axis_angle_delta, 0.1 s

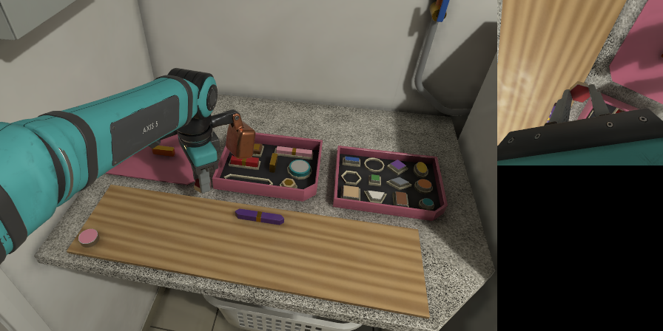R 505 -89 77, 0 1 -100, 85 53 0, 34. Camera -86 -274 678, 73 10 -68, 11 -99 -2

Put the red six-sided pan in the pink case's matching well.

position: 2.2 -6.9 -0.1; rotation: -0.10 0.00 -1.00 7.3; gripper: 2.6
